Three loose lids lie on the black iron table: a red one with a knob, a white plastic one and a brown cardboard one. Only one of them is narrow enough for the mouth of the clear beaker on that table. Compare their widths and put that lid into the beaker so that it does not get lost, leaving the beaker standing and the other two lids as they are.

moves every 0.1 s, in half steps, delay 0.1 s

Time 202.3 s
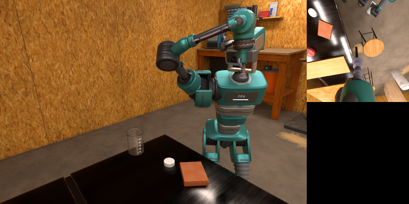C520 R575540419509600495577496564040e512523447

hold
R490506500498500502500
R474516501492498503500
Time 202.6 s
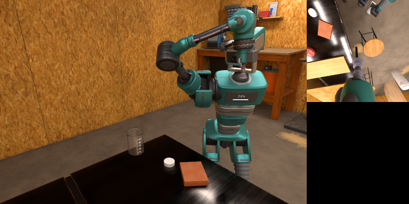C520 R574541419508600495577497564040e511523447

R451532501485496507500
R433546502477496510500
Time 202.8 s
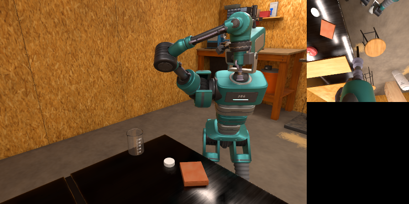C520 R569544419506599489576503565040e507525450

R425556501472494511500
R423560504470492512500
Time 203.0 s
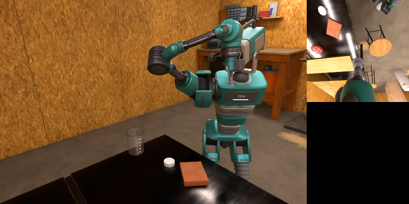C520 R561550419502598479574513566040e499530454

R423564504470492512500
R423568504470492514500
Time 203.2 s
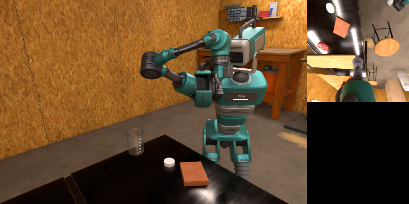C520 R552558419499594467571524566040e491536461

R424570506478492514500
R426572505489494516500
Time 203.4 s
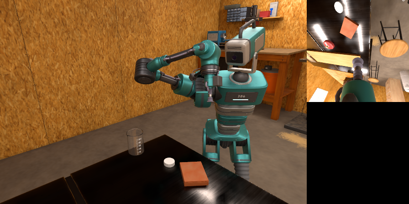C520 R544566420495591458568534565040e485544467

R427574503497494517500
R429576501503494516500
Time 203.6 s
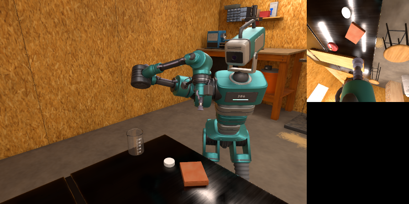C520 R535574420490590457564539566040e481551473

R429578499505494515500
R432580496506494513500
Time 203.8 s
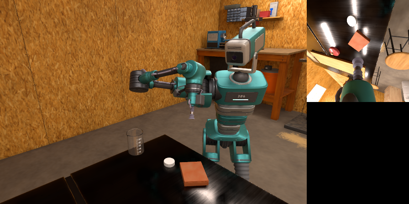C520 R527583420486590458560542569040e479557479

R438578493508494511500
R443576490508496509500
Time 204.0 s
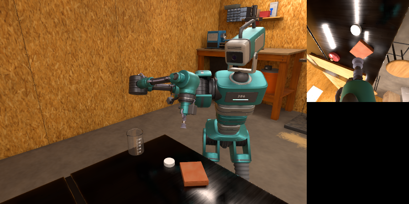C520 R520592419483590460556542571040e477562484

R455564488505498507500
R472546489505498503500
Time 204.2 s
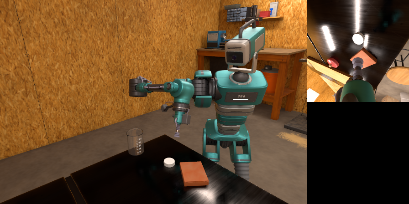C520 R515599418481591462554542573040e477565487

R484526493502498502500
hold
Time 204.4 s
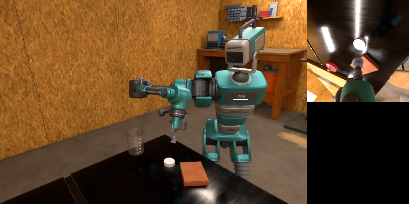C520 R513602417481591463554541574040e477566487

hold
hold
hold
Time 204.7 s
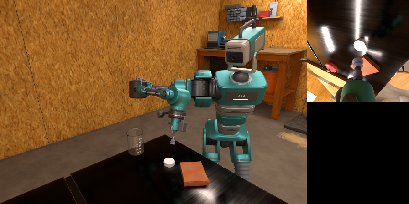C520 R513602417481591463553541574040e477566487

R497508496504500497500
R492516491511500494500
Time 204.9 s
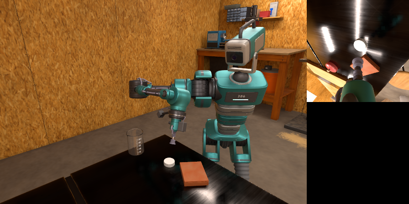C520 R513603417481591464554540574040e477566487

R488522488519500491500
R486526488522500488500
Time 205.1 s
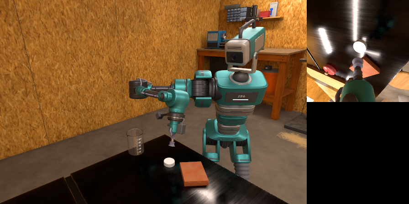C520 R511606415484594471555533577040e477566485

R488530490526500487500
R490530492528500485500
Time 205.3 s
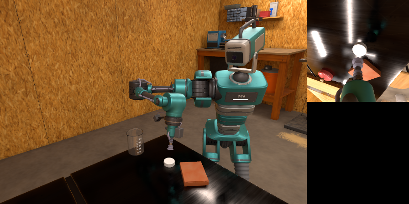C520 R510609414489597480556522579040e477566482

R493532493526500485500
R493534497524500487500
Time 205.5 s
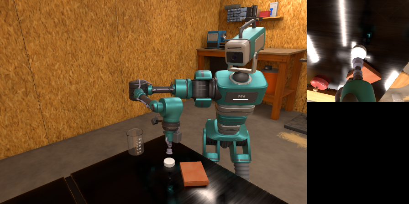C520 R509612413495599490557511581040e478566479

R498532498519500491500
R500528498511500494500e503500483
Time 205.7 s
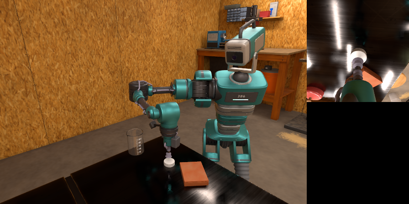C520 R509616413499600498558502582040e478566477

R500524500e501496494
R500518500
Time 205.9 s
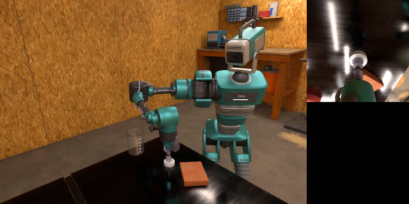C520 R509619413500600500558500582040e478566476

hold
hold
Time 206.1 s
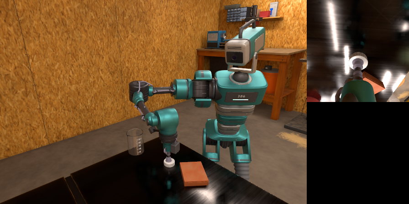C520 R509620413500600500558500582040e478566476

R500502500
hold
R500502500500500500460
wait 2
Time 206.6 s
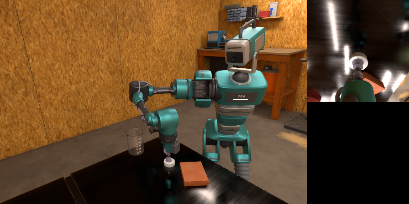C520 R509620413500600500558500582040e478566476

hold
hold
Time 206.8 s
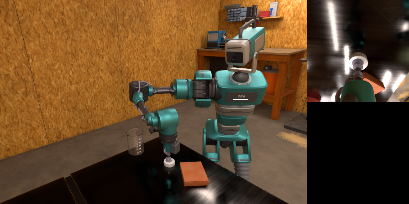C520 R509620413500600500558500582000e478566476

hold
R500500500
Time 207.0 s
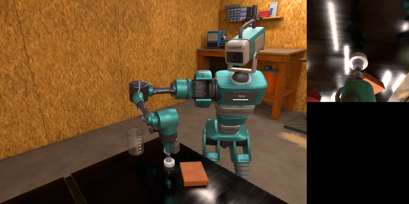C520 R509620413500600500558500582000e478566476

R500488500
R498474500
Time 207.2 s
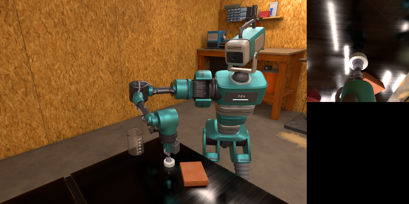C520 R509620413500600500558500582000e478566476

R494452503502498502500
R487436508503496506500
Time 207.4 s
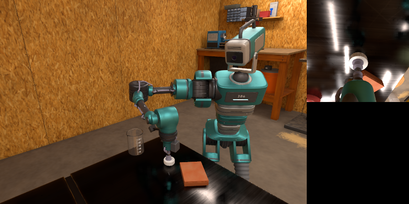C520 R508616413500600500557500582000e478565476

R469428520504492509500
R453428531506486511500
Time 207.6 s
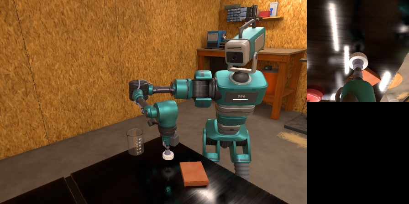C520 R506608415497600501556501583000e478564479

R440438539508484513500
R431448545509484515500
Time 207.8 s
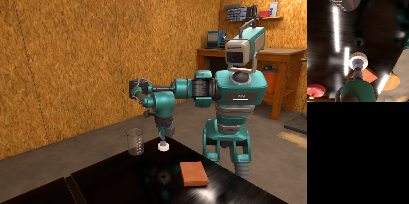C520 R501600419493600503551501586000e477564483

R426458550509484517500
R427470548509484515500
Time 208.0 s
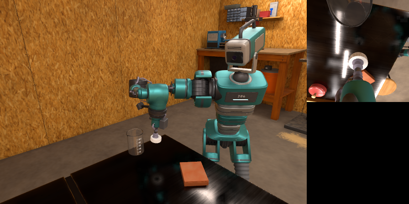C520 R493595424487599505545501589000e477565488

R449482534506490509500
R473492517503496506500
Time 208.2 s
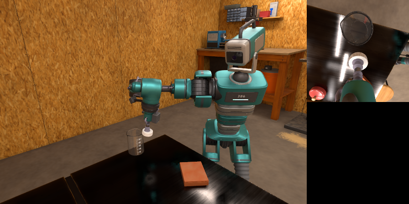C520 R485592429482598507540501592000e477566491

R483498509503496504500
R485500509
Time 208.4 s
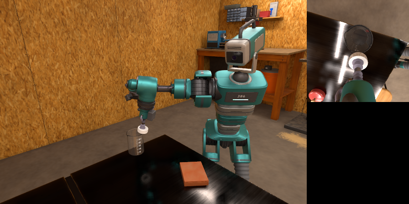C520 R483591430481598508539500592000e477566492

R485498509501498504500
R485498509501498504500
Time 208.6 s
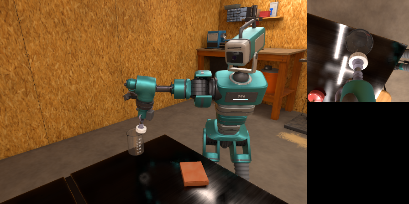C520 R481591431480598508538500592000e477567494

R485498509500498502500
R484498511500498502500
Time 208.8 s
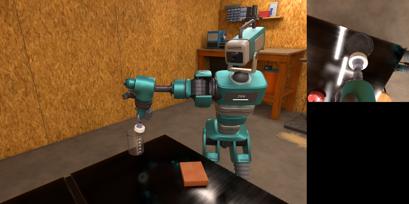C520 R479591432478597508537500593000e477567495

R484498511502498502500
R480498514503496504500e500500512
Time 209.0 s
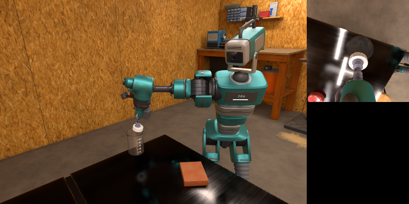C520 R478591434478597508536500593000e477568496

R475500517e503502518
R482500511500498502500e502504512
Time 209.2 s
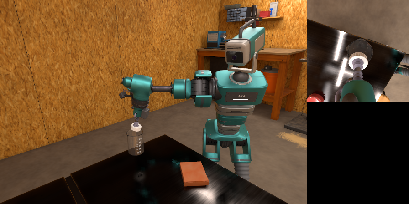C520 R475590435476597509535500594000e477568498

R493502505e499502504
Re498500500
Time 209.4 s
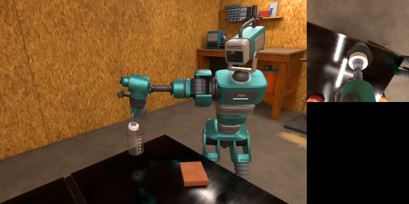C520 R473591436476597509535500594000e477568498

hold
hold
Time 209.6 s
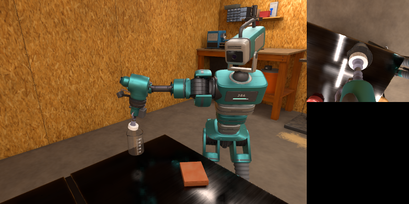C520 R473591436476597509535500594000e477568499

R500512500
R500530500500500498500e500500510
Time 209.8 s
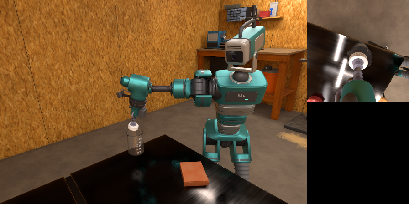C520 R473591436476597509535500594000e477569499

R498544502
R498554502
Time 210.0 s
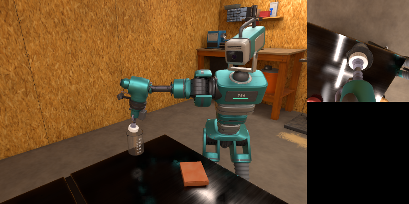C520 R473595436476597509535500594000e477569500

R500560500
R500558500
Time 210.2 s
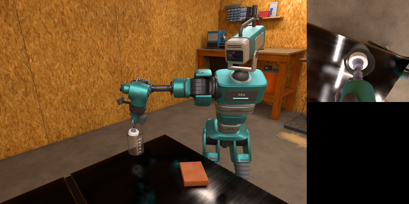C520 R473601437477597509535500594000e477569501

R500548500
R500538500
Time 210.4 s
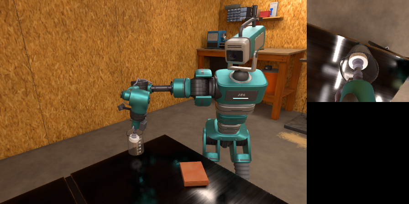C520 R473608437477597509535500594000e477570502

R500528500
R500520500
